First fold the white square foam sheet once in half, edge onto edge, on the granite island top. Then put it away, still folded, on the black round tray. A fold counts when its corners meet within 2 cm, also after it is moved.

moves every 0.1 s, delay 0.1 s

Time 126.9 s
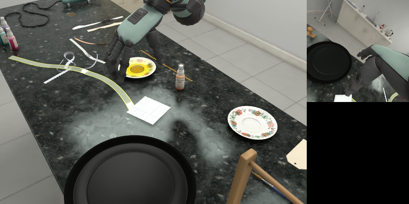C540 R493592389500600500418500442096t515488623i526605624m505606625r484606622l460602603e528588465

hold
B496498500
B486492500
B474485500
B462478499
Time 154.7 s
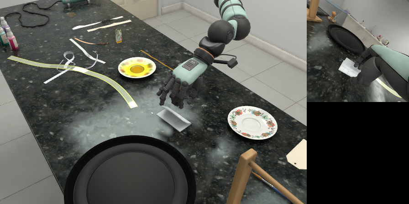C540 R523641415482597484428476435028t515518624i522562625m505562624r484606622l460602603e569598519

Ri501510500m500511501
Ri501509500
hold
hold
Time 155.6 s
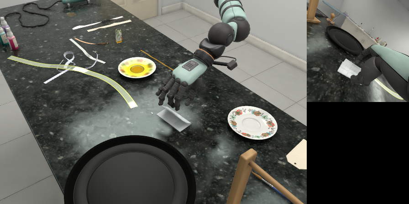C540 R522642415474594477430465438037t515520624i523573625m505573625r484606622l460602603e569599522

R494506497489498513500
R495508498491499510500
R496509498494499506500
R497509497
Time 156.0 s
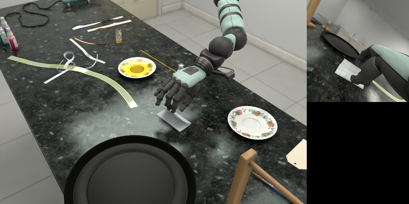C540 R519645413461585464438447442037t515520624i523573625m505573625r484606622l460602603e569600525

R497510498501500499500
R497507497505500494500
R496504496509500490500
R496504497512500487500
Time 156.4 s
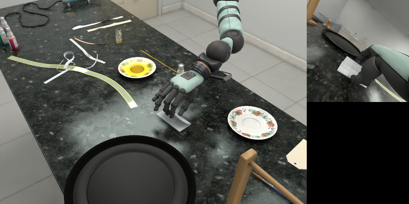C540 R518649412468590470434457439036t515521624i523573625m505573625r484606622l460602603e568599522

R496504497512500487500
R496504497512500487500
R496505497512500487500
R496505497512500487500
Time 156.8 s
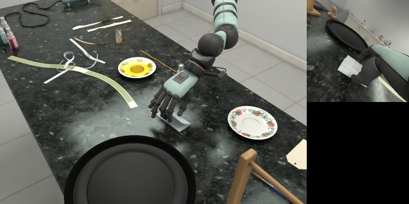C540 R517650411487598488428483433036t515522624i523573625m505573625r484606622l460602603e565596513

R497505498511500488500
R498503499507500493500
hold
hold
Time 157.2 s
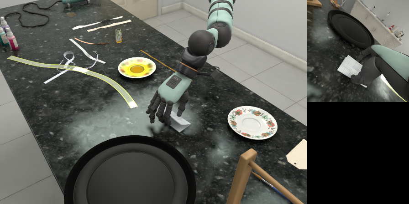C540 R516651411499600499427498432036t515521624i523573625m505573625r484606622l460602603e562593507

hold
hold
Ri501513500m500512500
hold
Rm500511500
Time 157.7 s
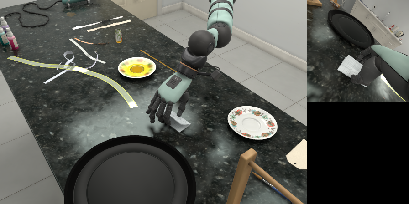C540 R516651411498600499427498432045t515521624i524582625m505581625r484606622l460602603e562593507

hold
hold
hold
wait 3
R502500502495500505500
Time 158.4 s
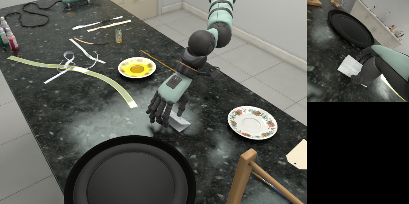C540 R516651411498600499427498432049t515521624i524585625m505586625r484606622l460602603e562593507

R503498503490500511500
R504498505489500513500
R503497503488500513500t499498500
R503498503488500513500
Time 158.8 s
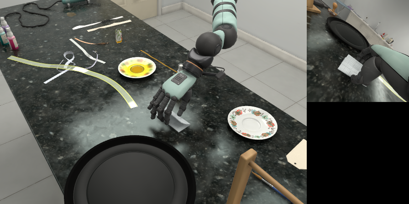C540 R517650412481597483429475434050t516521624i524585625m505586625r484606622l460602603e566597516

R504498504488500513500t498498500
R504499504488500513500
R504499504489500512500t498499500
R502499502493500508500
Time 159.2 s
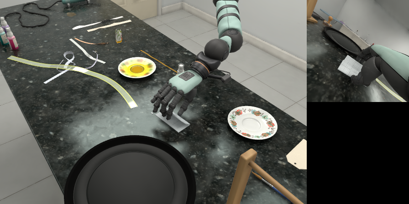C540 R518649413465588467436452441050t514520624i524585625m505586625r484606622l460602603e569600523

Rt499499500
Rt501498500
hold
R500500500t503498500
R502497501498500502500t504498501
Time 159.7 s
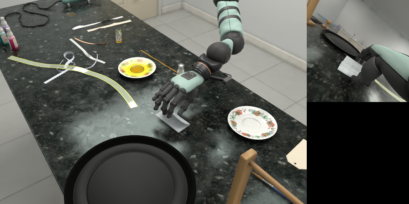C540 R518648413462586465437449442051t515520624i524585625m505586625r484606622l460602603e569600523

R503493502497500504500
R504492503496500504500t500499500
R503492502496500504500t498500500
R502496502t497500500
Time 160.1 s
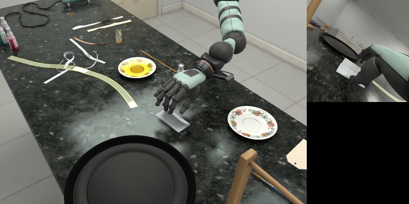C540 R519645414457581461440442445052t517518624i524585625m505586625r484606622l460602603e570600526

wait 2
R500500500
Ri499492500m500492500
Ri499488501m500488501
Ri499488500m500488500
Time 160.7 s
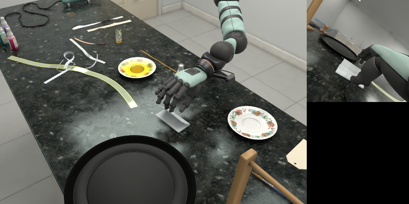C540 R519645414457581460440441445049t515518625i524582625m505582625r484606622l460602603e570600526

Ri499492500m500492500
hold
hold
hold
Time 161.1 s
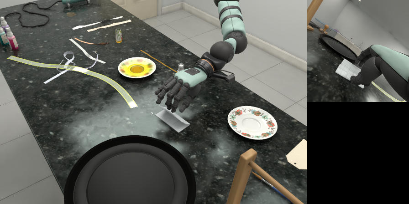C540 R519645414457581460440441445038t515518625i523571625m505571625r484606622l460602603e570600526

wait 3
R498504498
R496508496502500498500
R495507495505500495500
R495504495507500492500
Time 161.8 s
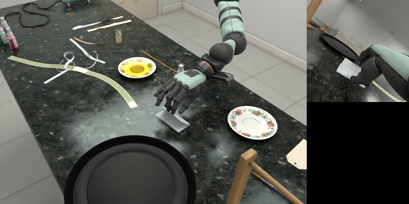C540 R518647413459583462439444444038t515518625i523571625m505571626r484606622l460602603e569600523

R495503495509500489500
R495503496511500488500
R496502496511499488500
R496502497511500488500
